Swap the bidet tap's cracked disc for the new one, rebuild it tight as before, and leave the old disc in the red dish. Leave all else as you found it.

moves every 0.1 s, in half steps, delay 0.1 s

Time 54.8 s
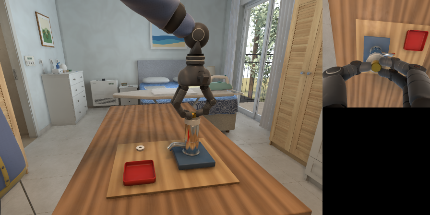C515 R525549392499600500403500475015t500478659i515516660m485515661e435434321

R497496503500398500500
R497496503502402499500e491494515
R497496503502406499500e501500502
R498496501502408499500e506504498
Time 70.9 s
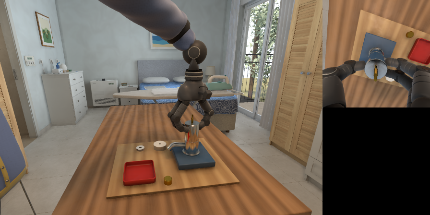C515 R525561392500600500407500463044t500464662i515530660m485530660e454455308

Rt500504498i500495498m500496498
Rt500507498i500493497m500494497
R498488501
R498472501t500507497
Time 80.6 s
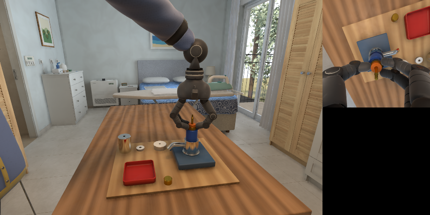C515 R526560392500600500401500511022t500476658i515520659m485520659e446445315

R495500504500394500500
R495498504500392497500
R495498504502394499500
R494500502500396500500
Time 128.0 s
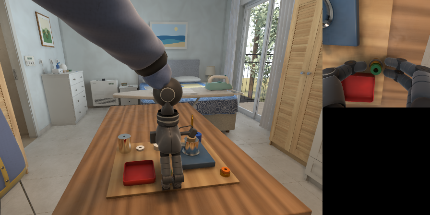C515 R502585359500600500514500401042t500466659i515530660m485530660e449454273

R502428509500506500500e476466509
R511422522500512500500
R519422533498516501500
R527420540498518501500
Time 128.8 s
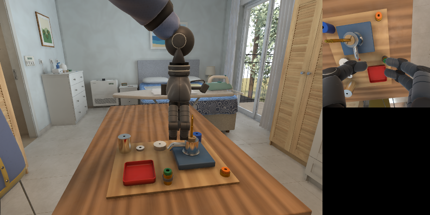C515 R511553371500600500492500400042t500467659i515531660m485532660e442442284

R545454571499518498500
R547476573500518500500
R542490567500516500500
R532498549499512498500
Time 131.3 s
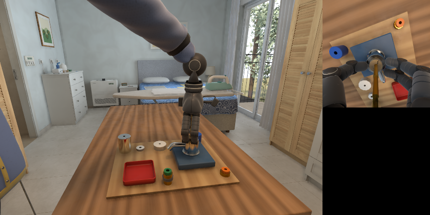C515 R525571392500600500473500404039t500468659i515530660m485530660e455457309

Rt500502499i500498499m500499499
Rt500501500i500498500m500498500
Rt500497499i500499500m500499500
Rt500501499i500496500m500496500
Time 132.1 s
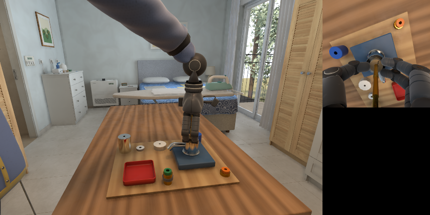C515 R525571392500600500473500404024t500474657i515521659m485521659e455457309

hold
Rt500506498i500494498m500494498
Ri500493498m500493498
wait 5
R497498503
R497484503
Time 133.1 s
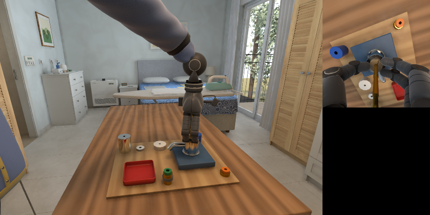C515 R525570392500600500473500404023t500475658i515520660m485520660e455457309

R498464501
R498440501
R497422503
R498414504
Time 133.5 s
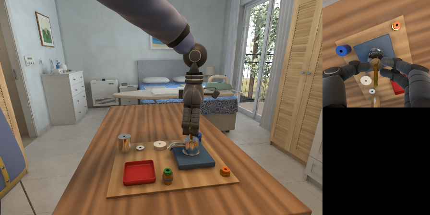C515 R525561392500600500473500404023t500475658i515520661m485520660e452453310

R498414501
R496424501500502500500
R490440498500504500500
R478470492498506501500
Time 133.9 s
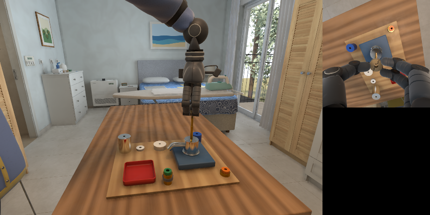C515 R525544392500600500472500404023t500475658i515520661m485520660e446445312

R465500485498508501500
R450530476500512500500
R436548469500514500500
R427558464500516500500
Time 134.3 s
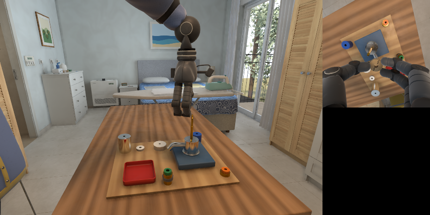C515 R516547388500600500465500406023t500475658i515520661m485520660e445443304

R425558465500518500500e513520427
R423560465500518503500e511522431
R423560465500516503500
R425560465500516503500
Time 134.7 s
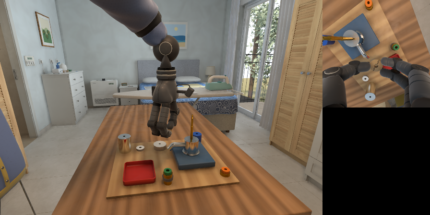C515 R500560379500600500453500412023t500475658i515520661m485520660e447447287

R427558464501516502500
R428556466500516500500
R436550469498514501500
R452534480500510503500e507518474
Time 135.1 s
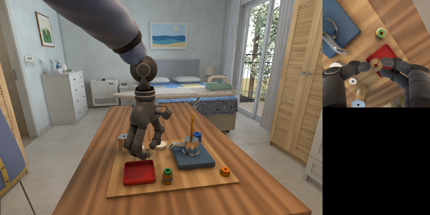C515 R485574371501600500443500418023t500475658i515520661m485520660e449453274

R467522488500508503500
R483508495
R494502499
hold
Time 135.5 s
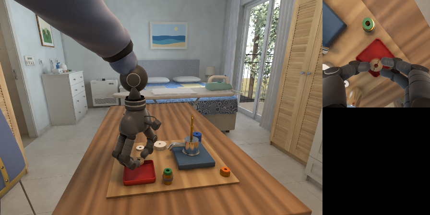C515 R479578369500600500439500421023t500475658i515520661m485520660e450456270

hold
R500508500
R500520500t500505499i500495497m500495497
R500530500t500504499
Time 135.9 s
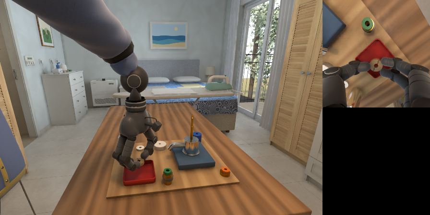C515 R480580368500600500439500421023t500475658i515520661m485520660e450456270

R499532498t500503499i500496497m500496498
R497526500i500497498m500497498
R498516501m500498499
Ri500498499
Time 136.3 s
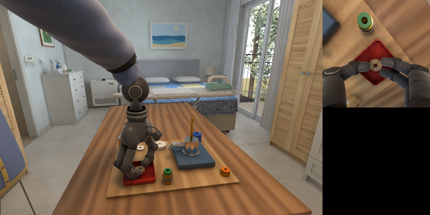C515 R480586368499600500439499421023t500474659i515519659m485519660e453461270

hold
hold
Rt500502500i500499500m500499500
R498498501500498500500t500499500i500499500m500499500
Rt500498500i500502500m500502500
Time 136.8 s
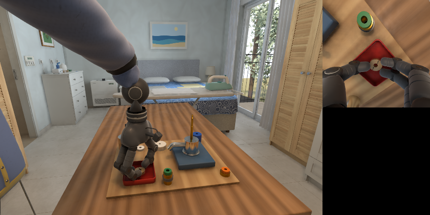C515 R480587368500600500439500421023t500474659i515520659m485520660e454461270

R498498501499498498500t500497500i500503500m500503500
Rt500493500i500509500m500509500
R497494503500498500500t500493499i500511500m500511500
R497480503500496500500
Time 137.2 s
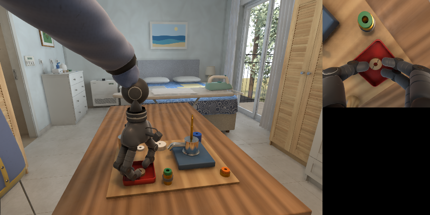C515 R480587368500600499440499420032t500470659i515524659m485524660e454461270

R498466504500494500500e486482499
R497468518500488500500e489480512
R495480535500480500500m500501500
R494494556500472500500
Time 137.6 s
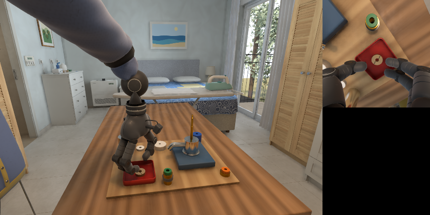C515 R479581370500600500447500415043t500466658i515531659m485531660e451457271

R492502569500466500500
R491504574500462500500t500501500
R489502576502462499500e507496569
R489502576502462499500e506494570
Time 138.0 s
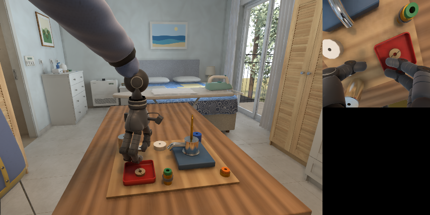C515 R478582385500600499470499404043t500466658i515531659m485532660e453456284

R491500574502464499500e504498569
R491502574500464500500
R491502572500464500500
R491500559502470499500
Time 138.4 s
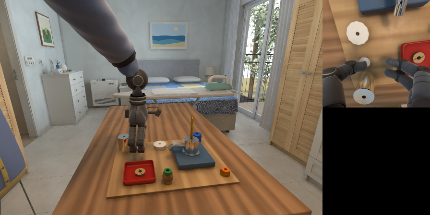C515 R477583401500600499498499400042t500467658i515531659m485532660e454455301

R493498542502480499500
R496498521502490499500
hold
hold
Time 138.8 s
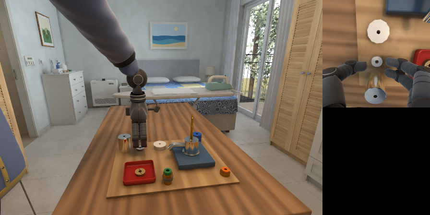C515 R476583409500600500512500401042t500467658i515531659m485532660e453454309

hold
R497514500
R497530497
R499536498
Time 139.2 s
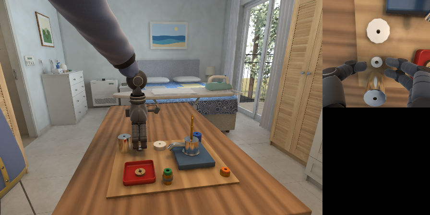C515 R476585408500600500511500401042t500467658i515531659m485532660e454455309

R497530500
R497514503
R498502501
Rt500500501i500501501
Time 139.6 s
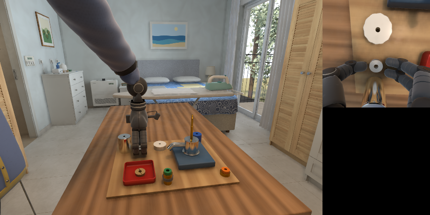C515 R476590408500600500511500401042t500467658i515531659m485532659e456459310

Rm500501501
Rt500505501i500497501m500497501
Rt500513500i500489501m500489501
hold
Rt500500499i500499500m500499500
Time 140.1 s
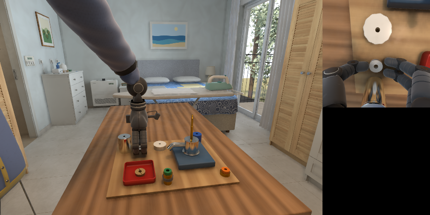C515 R476590408500600500511500401030t500474659i515526660m485526660e456459309

Rt500500498i500500499m500499499
R497502503t500503497i500498498m500498498
Ri500496498m500496498
Rt500506498i500495498m500495498
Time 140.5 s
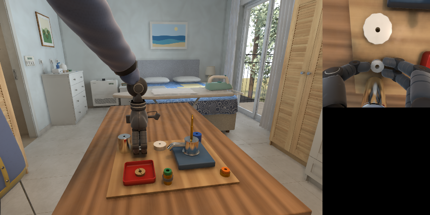C515 R476591408500600500511500401026t500476657i515524659m485524659e456459310

Ri500495499m500495499
hold
hold
R498482501t500506498i500495498m500494498
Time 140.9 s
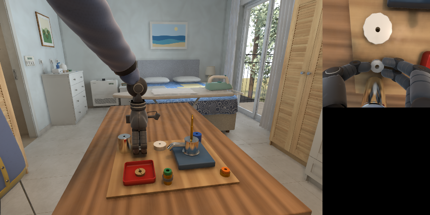C515 R476591408500600500511500401024t500477657i515523659m485524659e456459310

R504464499e488480494
R521442494e481470490
R538430490e479468486
R553422485
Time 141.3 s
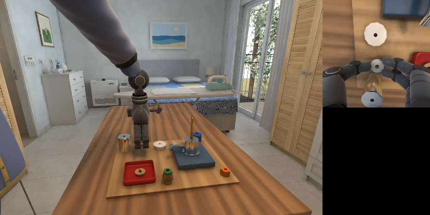C515 R479582407500600500511500401024t500477657i515523659m485524660e454455308

R561416484
R564416481
R564416481
R564416481
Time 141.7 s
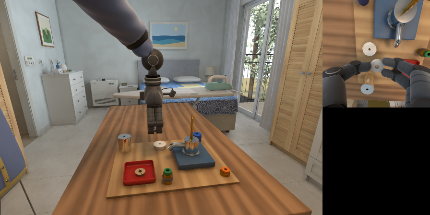C515 R493564403500600500511500401024t500477657i515523659m485524660e448447305

R566418480
R573430479
R582444477
R585466475
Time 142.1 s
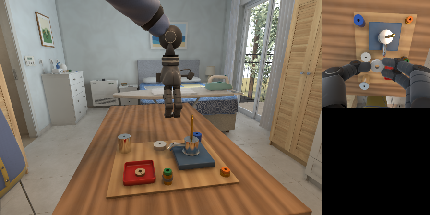C515 R508548398500600500511501401024t500477657i515523659m485524660e443441307

R581482476
R562492481
R540496488
R516498495
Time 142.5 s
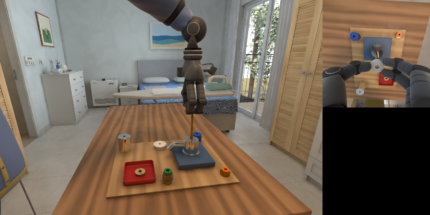C515 R524545393499600500511501401024t500477657i515523659m485524660e444443313

hold
hold
hold
hold
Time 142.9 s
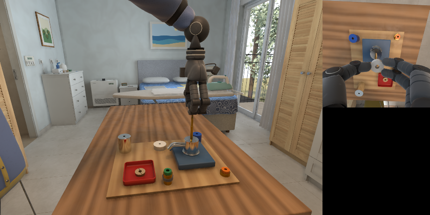C515 R526545392500600500511500401024t500477657i515523659m485524660e444443314

hold
R497508505t500504499i500495498m500495498
R496518508i500496498
R497524505t500503500i500497499m500496499
R497524503t500503499e511512504
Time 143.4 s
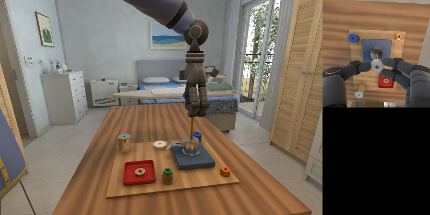C515 R525548393500600500511500401024t500476658i515523659m485523660e445444314

R497530503m500497499
R497538503t500503499
R498550501t500502499i500498499
R498560501
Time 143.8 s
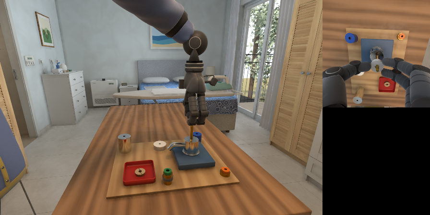C515 R525556393500600500511500401024t500476658i515523660m485523660e447447313

R497560503
R497554503
R497538503
R496524501
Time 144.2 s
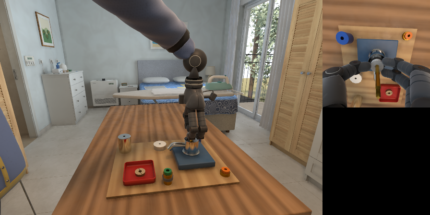C515 R526569393500600500511500401025t500476658i515523660m485523660e452453311

hold
R497500503
hold
hold
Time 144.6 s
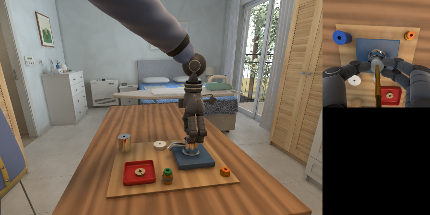C515 R525571393500600500511500401025t500476658i515523660m485523660e454455311

R498498501m500498499
R498498501500498500500t500501500i500499500m500499500
Rt500499500i500501500m500501500
R498498501500498500500t500498500i500502500m500502500
Rt500497500i500503500m500503500
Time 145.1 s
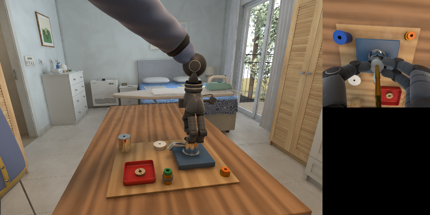C515 R525571393500600500512500401025t500476658i515523660m485524660e454455311

R498494501499498498500t500496500i500504500m500504500
R497480503t500493500i500507500m500508500
R497464503
R498442501t500495500m500504500
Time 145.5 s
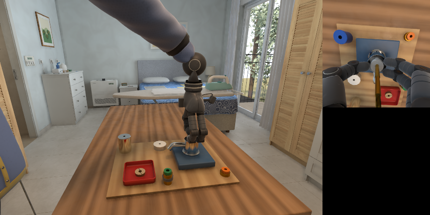C515 R525569393500600500514500401034t500471658i515528660m485528660e453454311

R498426501
R497416503
R497418503
R496430498
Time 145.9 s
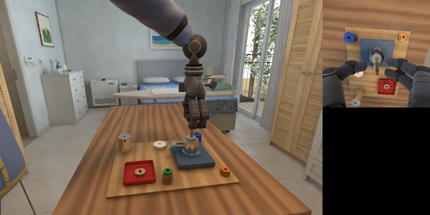C515 R525555393501600500513500401043t500467658i515532660m485532660e448447312

R492446491
R481470474
R470492457
R458512442
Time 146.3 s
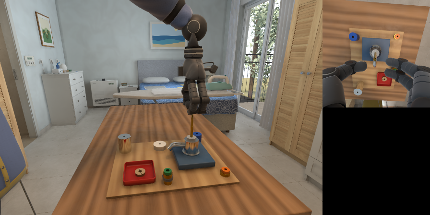C515 R523544390501600500513500401043t500466658i515532660m485532660e443441311

R450532432500502500500
R451552434
R458566442500502503500e512520429
R461574446
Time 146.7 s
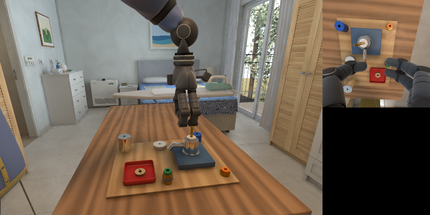C515 R514550376501600500513500401043t500466658i515532660m485532660e442440292

R461574449
R462568451
R466562455500502500500
R475546469
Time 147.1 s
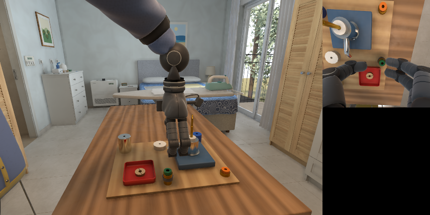C515 R506567364500600500512500401043t500466658i515532660m485532660e444446278

R482528481
R491510492
hold
R498498501
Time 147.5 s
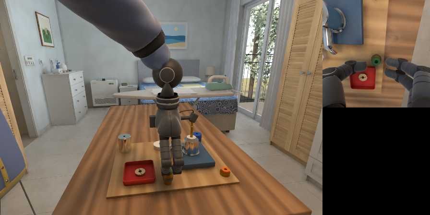C515 R502574359500600500511500401043t500466658i515532660m485532660e445449272

hold
hold
hold
R497512503
R497528503
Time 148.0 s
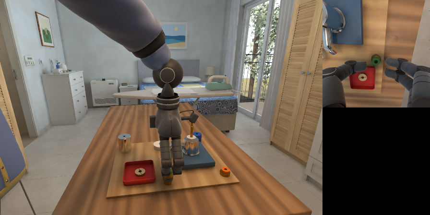C515 R502575359500600500511500401043t500466658i515532660m485532660e445449272

R498544501e519524505
R498550501e521526506
R497542503
R498528501
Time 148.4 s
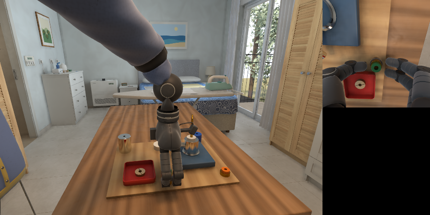C515 R502585359500600500511500401043t500466658i515532660m485532660e449453273

R498510501
hold
hold
hold
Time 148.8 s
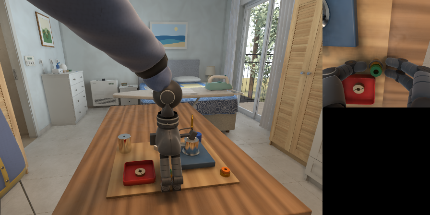C515 R502587359500600500511500401043t500466658i515532660m485532660e450455272

Rt500506500i500496500m500496500
Rt500513500i500488500m500488500
Rm500488500
Rt500501500i500500499m500500499
Rt500500499i500500499m500500499
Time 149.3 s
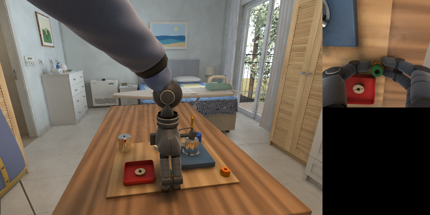C515 R502588359500600500511500401025t500476658i515524660m485524660e450455272

Rt500503497i500498498m500499498
R498496501t500506497i500495498m500495498
R498482501500502500500t500506498i500495499m500495499
R500464503500506500500i500495499m500495499
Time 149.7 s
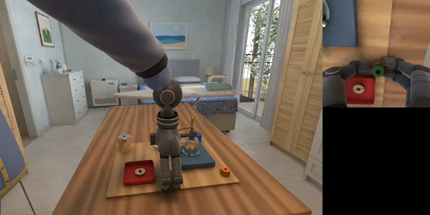C515 R502587359500600500511500401025t500477657i515524659m485524659e450455272

R504442512500516500500
R511424520500524500500t500505498i500495498m500495498
R514412527498530501500t500506498i500494498
R518406529498532501500m500495498e482468532
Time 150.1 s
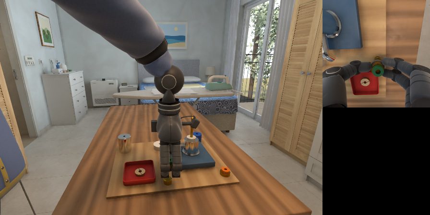C515 R504576361500600501500501400024t500477657i515523660m485523659e447451273

R520406530499532498500e482468535
R519408533499532498500e486472540
R526416541500534500500e495480553
R533428553500534500500
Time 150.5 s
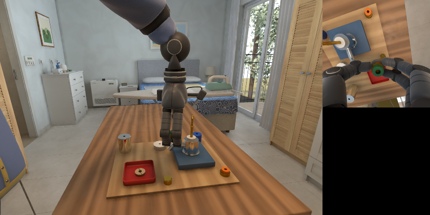C515 R508556367500600500476500403023t500477658i515523660m485523659e443444280

R543450568500532500500
R549470576497532500500
R548488575497530500500
R543496568499528498500
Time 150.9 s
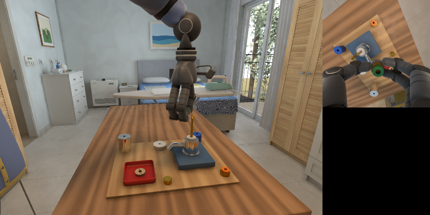C515 R518545381499600500452499412023t500477658i515523660m485523659e445443298

R532498549500520497500
R518500532502512499500
R507498515502506499500
hold
